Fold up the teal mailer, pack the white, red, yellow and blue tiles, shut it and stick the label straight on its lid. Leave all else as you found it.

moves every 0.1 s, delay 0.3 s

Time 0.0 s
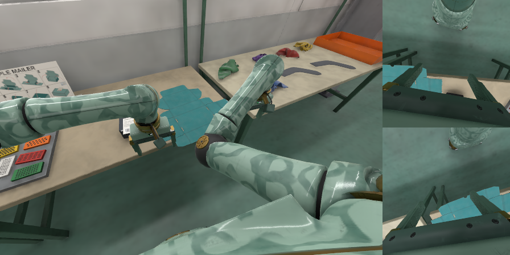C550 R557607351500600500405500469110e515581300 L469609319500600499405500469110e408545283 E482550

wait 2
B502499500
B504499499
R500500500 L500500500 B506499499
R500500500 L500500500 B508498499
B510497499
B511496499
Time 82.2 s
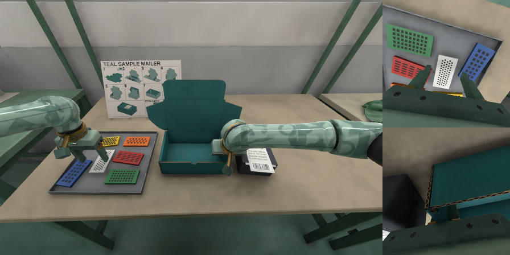C541 R532618342500591541400500500009e599549295 L411608329500600500400500498072e374538269 E500541

hold
L501499500
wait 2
L500499500
hold
L500501500500500500496
L501510501
L502521502500501500500
L501526501
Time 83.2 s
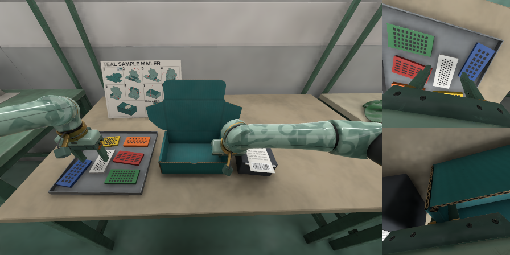C541 R532618342500591541400500500009e599549295 L411607329500600500400500498072e374538270 E500541

L500524500e502506503
L500515500
hold
hold
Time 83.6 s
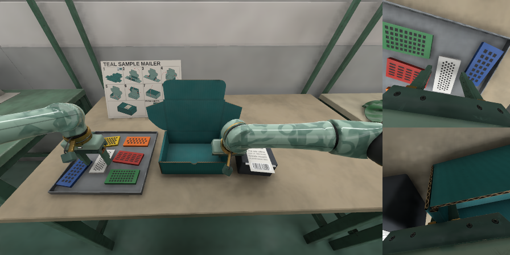C541 R532618342500591541400500500009e599549295 L412616330500600500400500499068e376541272 E500541

L500500499500500500476
hold
hold
hold
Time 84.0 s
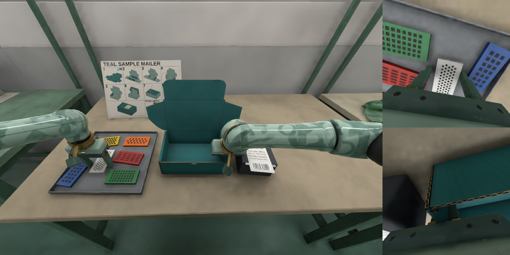C541 R532618342500591541400500500009e599549295 L412619330500600500400500499068e376542272 E500541

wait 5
L499500500
hold
hold
hold
L501485500
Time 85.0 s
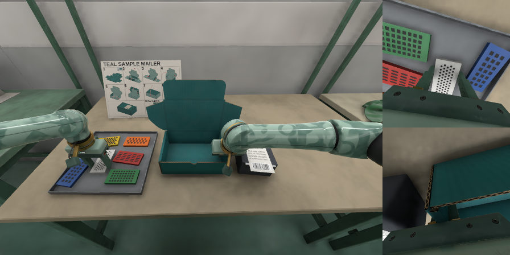C541 R532618342500591541400500500009e598549295 L412619330500600500400500499054e376542272 E500541

L503471500500502500500
L513468499500511500500
L524474499500520500500
L532478500500527500500
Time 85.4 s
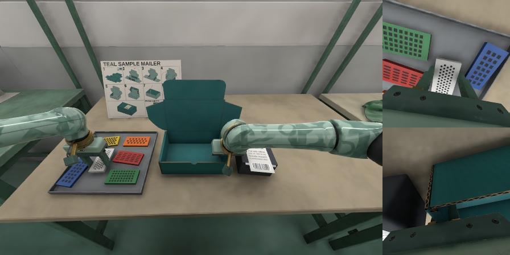C541 R532618342500591541400500500009e599549295 L412613330500600500400500500054e375540271 E500541

L534480500500530500500
L536481500500531500500
L536482500499530500500
L536482501499530500500
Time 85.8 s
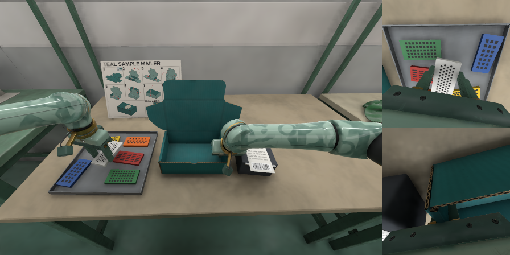C541 R532618342500591541400500500009e598549295 L424603330500600501406500535054e378536275 E500541

L535484502500531500500
L533487504500531500500
L531490507500531500500
L529493510500530500500
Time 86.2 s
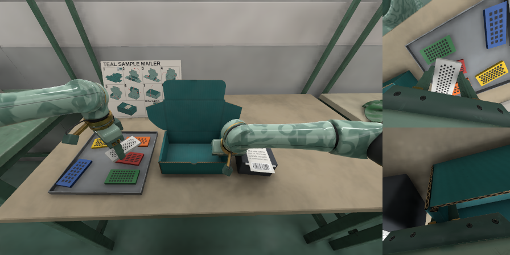C541 R532618342500591541400500500009e598549295 L439596330500600500431500573054e386534283 E500541

L528496513500530500500
L527498513500530500500
L529499511501529500500
L538499508501520499500
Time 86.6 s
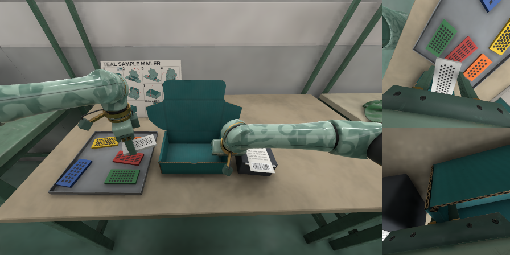C541 R532618342500591541400500500009e599549295 L452593334500600499470501595054e395534291 E500541

L548499506501510500500
R501504500 L555499503
L557501501
L551507499500500499500
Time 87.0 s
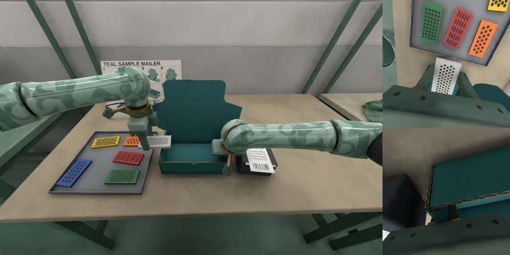C541 R532618342500591541400500500009e599549295 L467593338500600500500500600054e408536298 E500541

L541515499e533506508
L525528500
L510539500
L502545500
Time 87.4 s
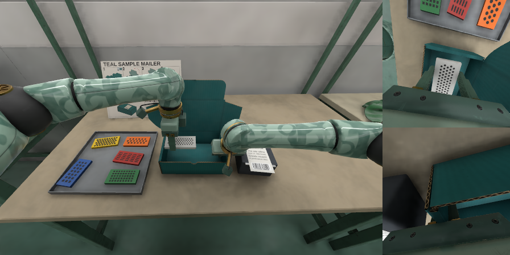C541 R532618342500591541400500500009e598549295 L488596338500600499501501600054e426537304 E500541

L500544500
L499534500
L499521500501499500512
L499510500
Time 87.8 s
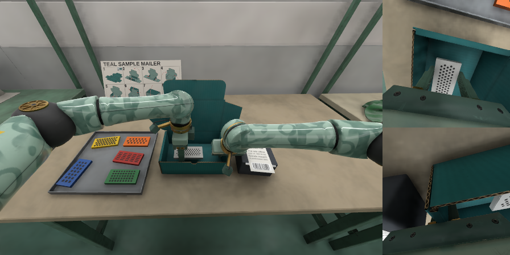C541 R532618342500591541400500500009e599549295 L492613338500600499501501600054e430547304 E500541

hold
hold
hold
L500478499
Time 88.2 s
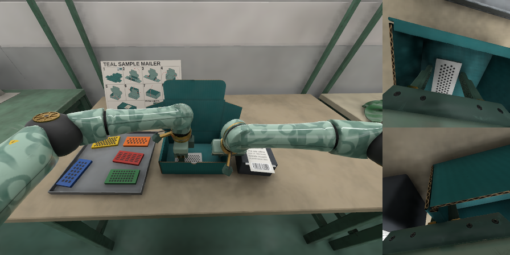C541 R532618342500591541400500500009e598549295 L491619339500600500501500600066e430551304 E500541

L499457500500500500505
L499446500
L497449500
L484461500
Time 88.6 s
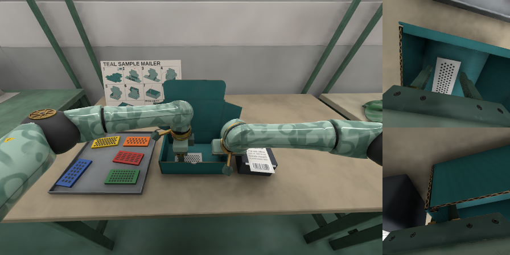C541 R532618342500591541400500500009e598549295 L491611338500600500501500600071e429546304 E500541

L468475500
L452487501
L444494501
L442499501
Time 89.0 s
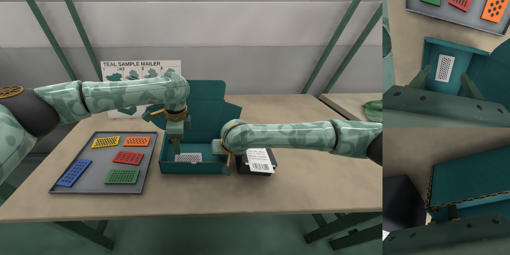C541 R532618342500591541400500500009e598549295 L484594338500600500501500600071e422536303 E500541

L444500500
L447501500
L450504501499501500500
L453513502499509501500
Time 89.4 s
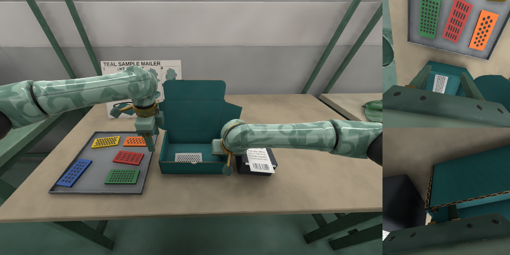C541 R532618342500591541400500500009e599549295 L461593339501600500501500600071e403536296 E500541

L457523503500515501500
L468532503500512500500
L479534503
L490522502
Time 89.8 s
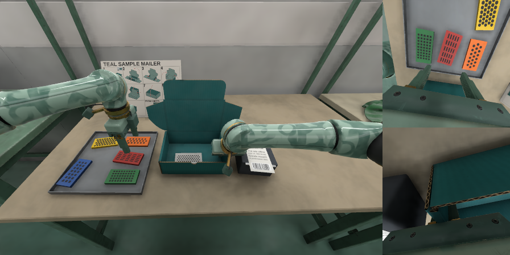C541 R532618342500591541400500500009e599549295 L441598339500600500512500599071e391541288 E500541

L496508501
L500500500
hold
hold
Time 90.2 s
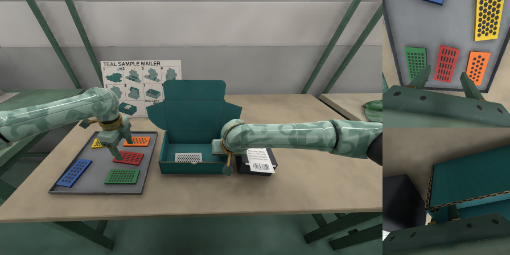C541 R532618342500591541400500500009e599549295 L435608340501600500516500599071e389547286 E500541

hold
hold
L501499500
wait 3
L501511499
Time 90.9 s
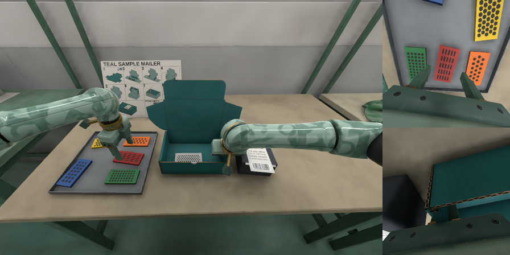C541 R532618342500591541400500500009e599549295 L435607340500600500516500599071e389547286 E500541

L501522499
L501527499
L500524499
L500514499
hold
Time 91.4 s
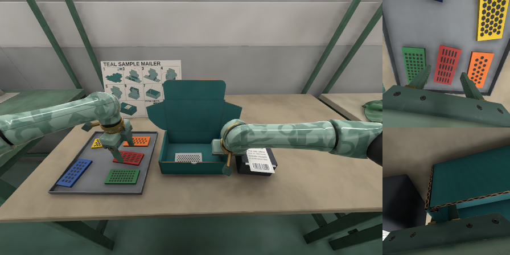C541 R532618342500591541400500500009e599549295 L435613340500600500516500599071e389551286 E500541

hold
L500500500500500500473
hold
hold
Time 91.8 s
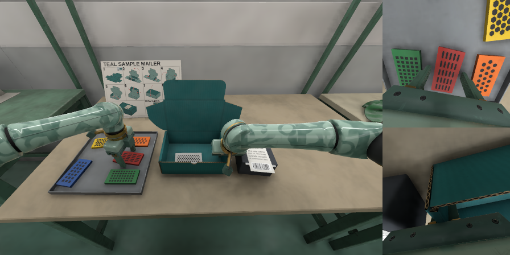C541 R532618342500591541400500500009e598549295 L435618340500600500516500599071e390553286 E500541

hold
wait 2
L501484500
L502468499
L509456498500497500500e501474504
